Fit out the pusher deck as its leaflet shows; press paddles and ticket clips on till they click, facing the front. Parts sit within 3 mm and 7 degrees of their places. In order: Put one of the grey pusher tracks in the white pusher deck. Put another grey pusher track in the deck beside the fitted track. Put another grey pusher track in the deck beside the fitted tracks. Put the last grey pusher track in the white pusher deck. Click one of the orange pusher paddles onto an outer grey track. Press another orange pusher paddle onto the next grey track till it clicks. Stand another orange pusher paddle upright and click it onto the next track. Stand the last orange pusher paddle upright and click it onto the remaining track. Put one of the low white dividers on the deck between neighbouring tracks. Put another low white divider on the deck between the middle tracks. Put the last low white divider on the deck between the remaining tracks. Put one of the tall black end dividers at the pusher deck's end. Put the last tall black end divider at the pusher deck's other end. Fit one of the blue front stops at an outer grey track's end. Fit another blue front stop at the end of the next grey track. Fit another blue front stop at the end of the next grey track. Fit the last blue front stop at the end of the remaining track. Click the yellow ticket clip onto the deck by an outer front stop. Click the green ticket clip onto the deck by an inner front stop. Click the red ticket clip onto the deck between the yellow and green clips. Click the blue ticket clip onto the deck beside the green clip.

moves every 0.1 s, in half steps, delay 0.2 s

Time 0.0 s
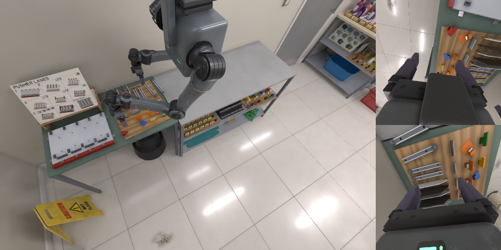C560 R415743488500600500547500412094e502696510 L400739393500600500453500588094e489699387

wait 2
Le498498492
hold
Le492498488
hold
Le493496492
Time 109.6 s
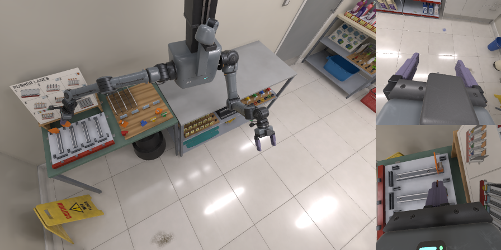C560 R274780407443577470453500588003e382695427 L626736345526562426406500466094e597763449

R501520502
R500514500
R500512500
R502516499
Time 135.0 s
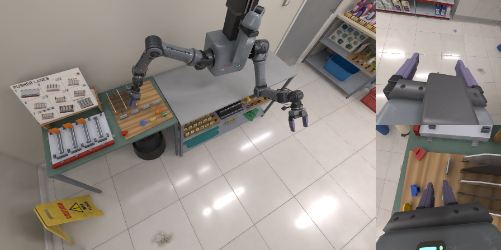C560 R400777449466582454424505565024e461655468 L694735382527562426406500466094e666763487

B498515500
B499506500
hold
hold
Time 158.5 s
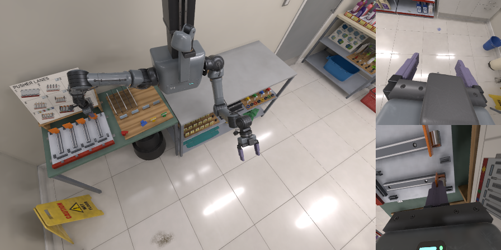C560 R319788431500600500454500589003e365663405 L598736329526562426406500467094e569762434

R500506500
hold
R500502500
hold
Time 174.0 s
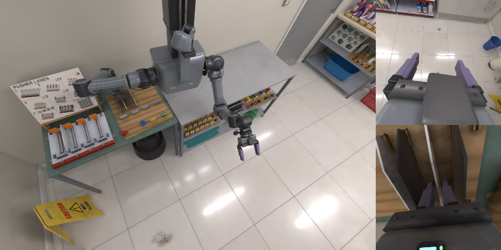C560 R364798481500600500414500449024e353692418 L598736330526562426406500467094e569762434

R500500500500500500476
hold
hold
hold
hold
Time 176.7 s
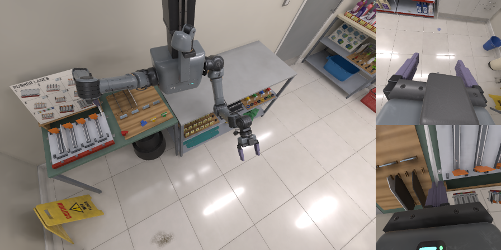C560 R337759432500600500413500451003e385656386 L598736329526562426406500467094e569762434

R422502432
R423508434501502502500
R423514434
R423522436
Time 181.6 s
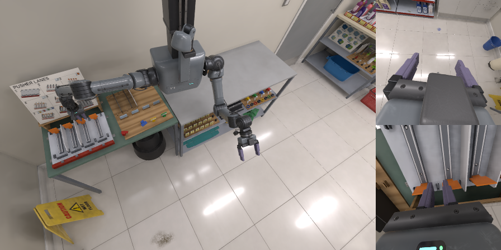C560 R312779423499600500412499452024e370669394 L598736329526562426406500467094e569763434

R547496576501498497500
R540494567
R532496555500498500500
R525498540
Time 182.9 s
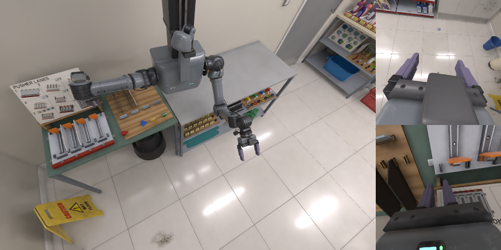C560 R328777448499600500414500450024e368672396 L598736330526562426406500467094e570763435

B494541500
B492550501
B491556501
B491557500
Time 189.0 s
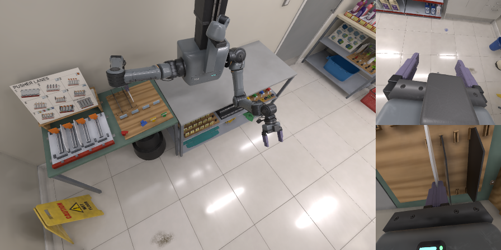C560 R379772485500600500414500449003e406672422 L639736352526562426406500467094e611763457

R443480417
R442490415
R442494415501502502500
R442496415
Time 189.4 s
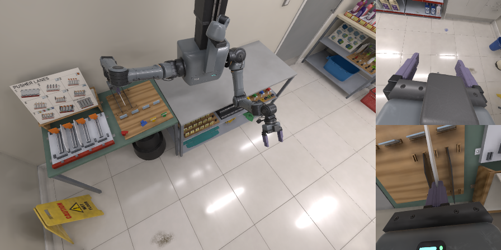C560 R366765467500600500414500450003e413666417 L639736352526562426406500467094e611763457

R440496416498502501500
R438494417
R437494419
R435496420501502502500
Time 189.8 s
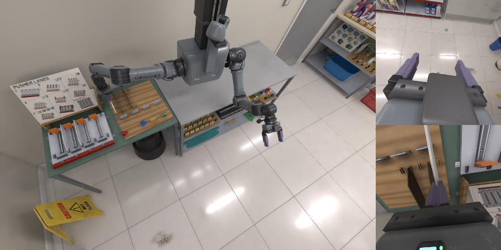C560 R353764448500600500413500451003e413664417 L639736352526562426406500467094e611763457

R435496420e478518517
R434496422
R433498425498502501500
R434502428
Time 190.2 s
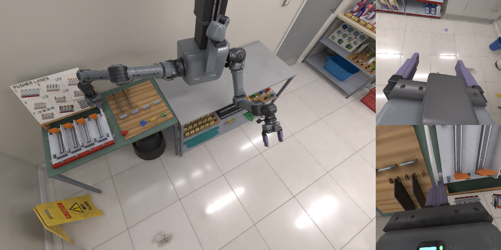C560 R339763430500600501412500452003e408667421 L639735352526562426406500467094e611762457

R435506432
R439518439501500502500
R448532447e465588551
R468542464498500501500
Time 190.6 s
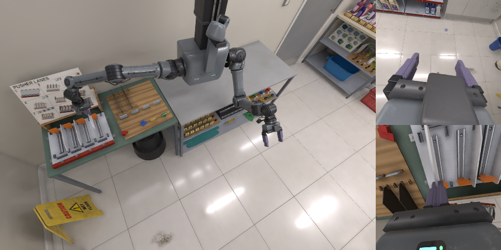C560 R324764414500600500412500453003e398680434 L639736352526562426406500467094e611762457

R486546483
R495532497
R498514501
hold
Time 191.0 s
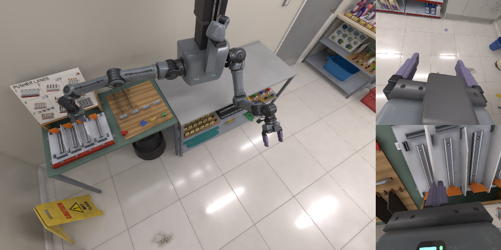C560 R319773408500600500412500453003e395692438 L639736352526562426406500467094e611763457

hold
hold
R501508502e500506500 L500508500e500508500
R500522500e500520500 L500522500e500522500
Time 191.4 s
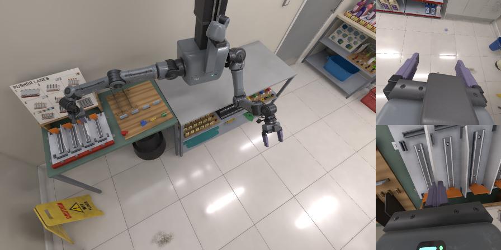C560 R318773408499600500412500453003e395693438 L639736352526562426406500467094e611763457

R500538500e500536500 L500538500e498536501
R500546500e500544500 L500548500e497544503
R500548500e500546500 L500550500e497544505
R500542500e500542500 L500544500e499540503
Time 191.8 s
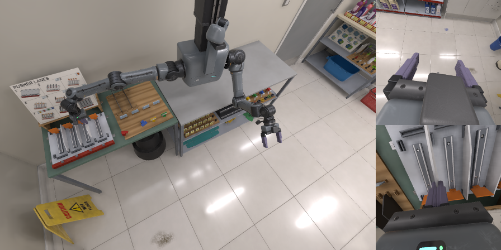C560 R318780408500600500412500453003e395700438 L639742352526562426406500467094e610770457

R500532500e500534500 L500532500e503536497
R500514500e500520500 L500514500e506524494
Re502502499
hold
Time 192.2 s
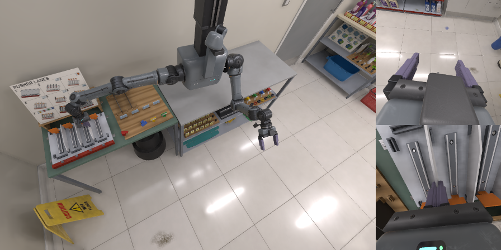C560 R318788408500600500412500453003e395708438 L639751352526562426406500467094e611778457

hold
hold
R501514502500502500500
R499526503
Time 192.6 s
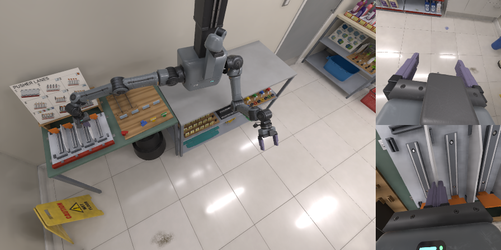C560 R318788408500600500412500453003e395707438 L639750352526562426406500467094e611778457

R498528501
R498520501
R500518500
R500514500
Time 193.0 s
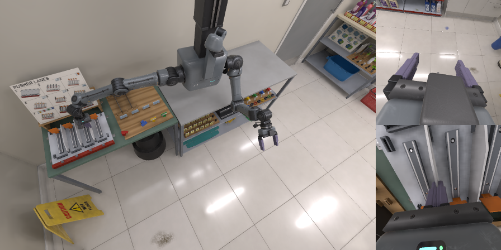C560 R318793408500600500411500454003e395711438 L639750352526562426406500467094e611778457

R500508500
hold
hold
R500506500500502500521
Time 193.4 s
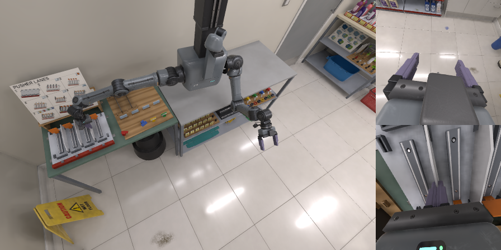C560 R318795408500600500411500454003e395712438 L639751352526562426406500467094e611778457

hold
hold
hold
hold
hold
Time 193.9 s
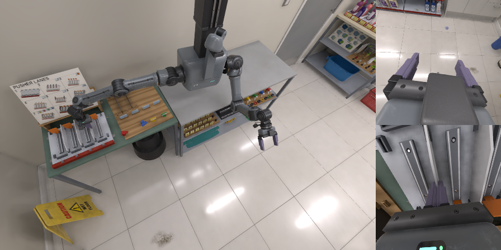C560 R318795408500600500411500454011e395713438 L639751352526562426406500467094e611778457

hold
hold
hold
hold
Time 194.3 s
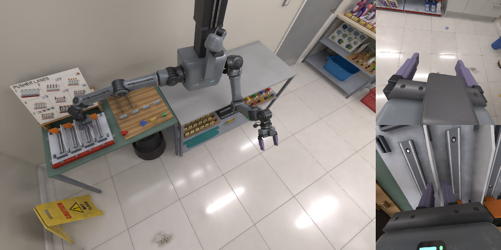C560 R318795408500600500411500454024e395713438 L639750352526562426406500467094e611778457

R500474500
R501446502
R504426511
R515420527497498499500
R532430549489498493500
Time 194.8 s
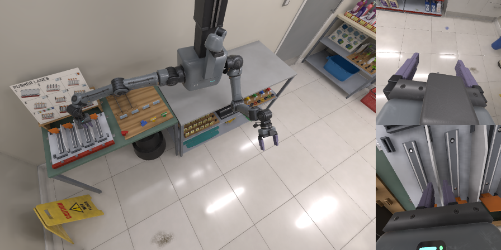C560 R318788408499600500411499454024e396703437 L639750352526562426406500467094e611778457

R545448572479498488500
R554468586474498485500
R556482592477498486500
R556492593484498490500
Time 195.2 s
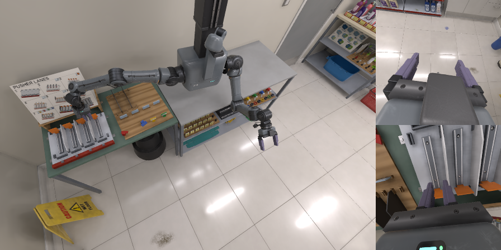C560 R326773421505599489412499453024e399683442 L639750352526562426406500467094e611778457

R556500593492496494500
R552504595499496498500
R551506597508498504500
R550508600517498507500
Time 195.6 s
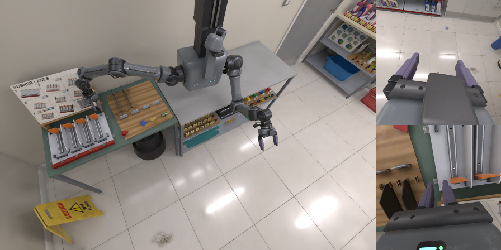C560 R338772441510597479413499451024e401675445 L639751352526562426406500467094e611778457

R548510600524496509500
R547512596524496511500
R542512588522498510500
R529522560514500506500
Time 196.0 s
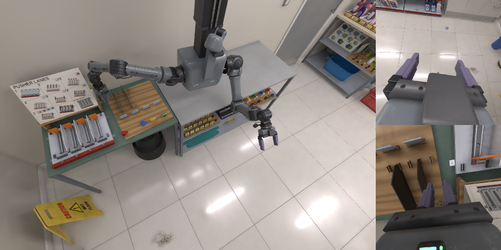C560 R349774463504600492414499449024e406672434 L639751352526562426406500467094e611778457

R514530531
R506522513
hold
hold
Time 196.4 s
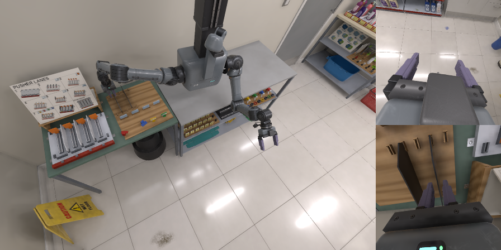C560 R354779475500600500414500449024e406675432 L639751352526562426406500467094e611778457

hold
R497516499
R497534499
R500540500
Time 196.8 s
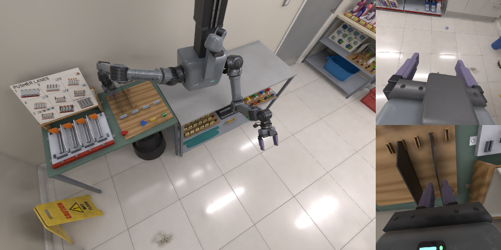C560 R354780475500600500414500449024e406676432 L639750352526562426406500467094e611778457

R500538500
R500532500
R500522500
R500510500
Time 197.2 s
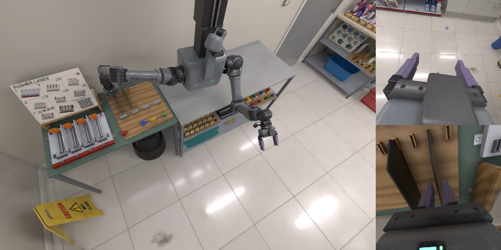C560 R354789475500600500414500449024e403680433 L639751352526562426406500467094e611778457

hold
R500500500
R500500500500500500476
hold
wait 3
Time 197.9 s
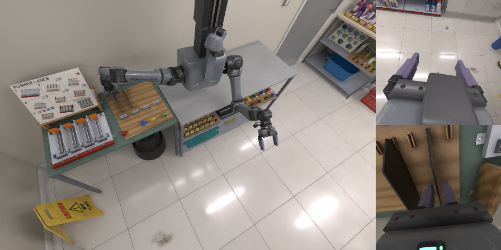C560 R354790475500600500414500449024e403681433 L639751352526562426406500467094e611778457

hold
hold
hold
hold
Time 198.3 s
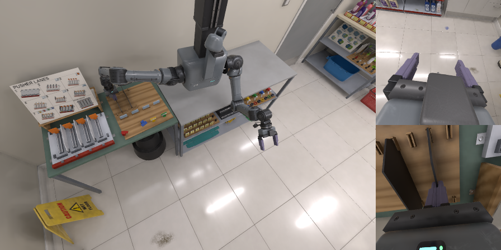C560 R354790475500600500414500449003e403681433 L639751352526562426406500467094e611778457

hold
R500476500
R499448498
R496426489
R495416476
R491422450499500503500
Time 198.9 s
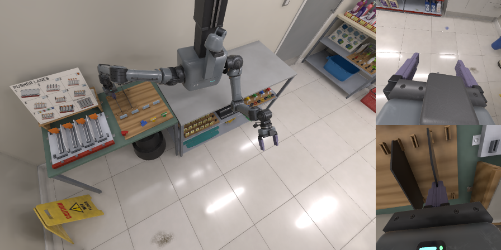C560 R354780474500600500414500449003e406675432 L639751352526562426406500467094e611778457

R485434425495500506500
R482450409496500508500
R480462403496502508500e539474469
R481472397494502508500e533482471
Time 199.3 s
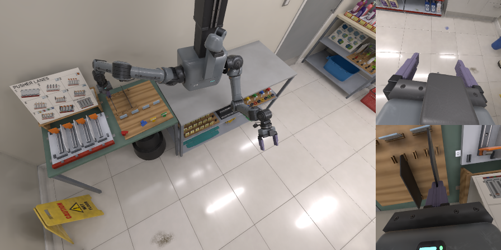C560 R351765459496600498414496449003e415665427 L639751352526562426406500467094e611778457

R478480396495502510500
R477486400495502510500
R476488409494500508500
R477490426495500506500
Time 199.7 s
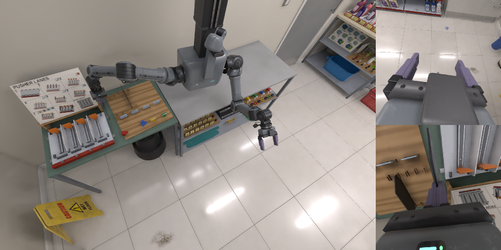C560 R346760436489599495414488451003e422662421 L639750352526562426406500467094e611777457

R481492445497502505500
R489494472
R498498492
hold
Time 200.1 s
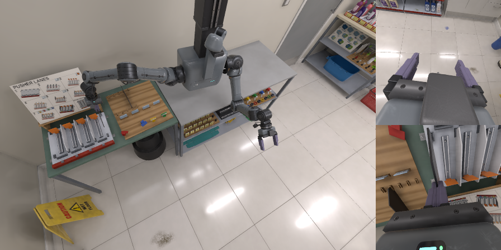C560 R342759424486599493414484452003e423662419 L639750352526562426406500467094e611777457

hold
B500499500
B501492500
B503479500
B505466501
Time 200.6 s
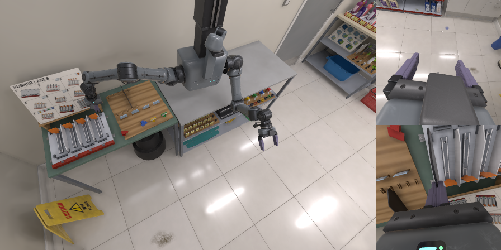C560 R342759423486599493414484452003e422662419 L639750352526562426406500467094e610777456

R490492495 B507454501
B509446501
B509443501
B509443501
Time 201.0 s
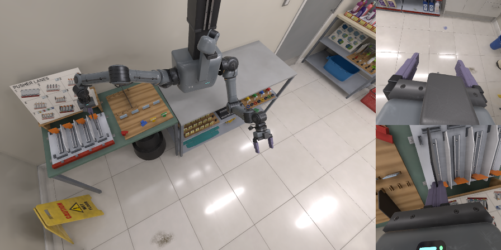C560 R327759415486599493414484452003e405662410 L625750344526562426406500467094e592778447

B508447501
B507455501
B504472500
hold
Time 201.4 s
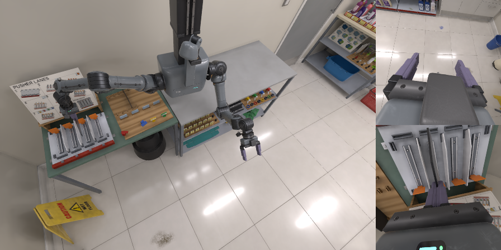C560 R305758402486599493414484451003e384662398 L602751332526562426406500466094e572777436

hold
hold
hold
hold
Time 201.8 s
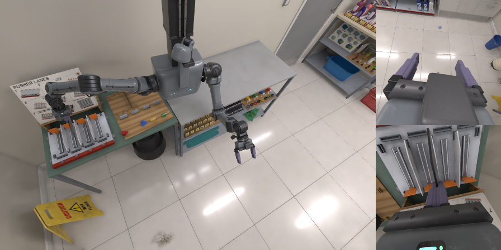C560 R302759401486599493414484451003e382662397 L600750331527562426406500466094e570777435

hold
hold
hold
hold
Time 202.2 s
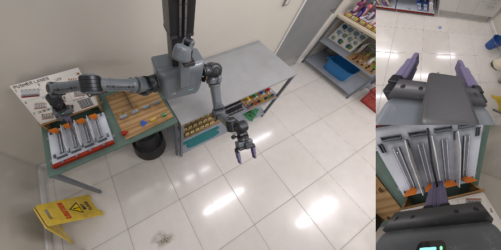C560 R302759400486599493414484451003e382662397 L599751330526562426406500466094e570777435

R487494477499502503500
R471492453497502505500
R454490439496502508500
R435486432496502508500
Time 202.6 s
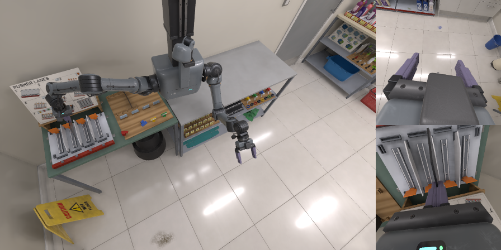C560 R299758397485599492414483452003e381662397 L599751330526562426406500466094e570777435

R418484440494502508500
R406486454495502510500
R399496464495500510500
R397508473495500510500
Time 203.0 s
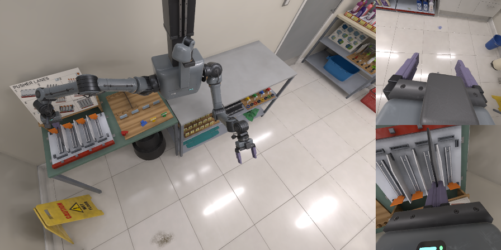C560 R284755383479597489414477454003e371670403 L599750330526562426406500466094e570777435

R408538480494502508500
R428566485495502506500
R459584490
R482586495
